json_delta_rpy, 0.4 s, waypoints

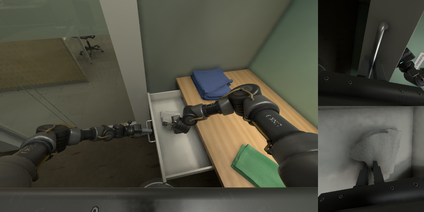R 540 -105 768, 52 10 -85, 83 16 53, 13. L 487 62 759, 17 -91 -37, 7 -37 93, 12. Base. Head 0 52. Camera 125 -1 1497, 62 0 -78, 0 -100 0

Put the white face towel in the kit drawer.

{"right": {"position": {"x": -2.8, "y": -0.7, "z": -7.2}, "rotation": {"roll": 0.0, "pitch": -0.3, "yaw": 0.0}, "grip": 0.07}, "left": {"position": {"x": 1.0, "y": 0.1, "z": -0.1}, "rotation": {"roll": 0.0, "pitch": -0.2, "yaw": 0.0}, "grip": 0.00}}
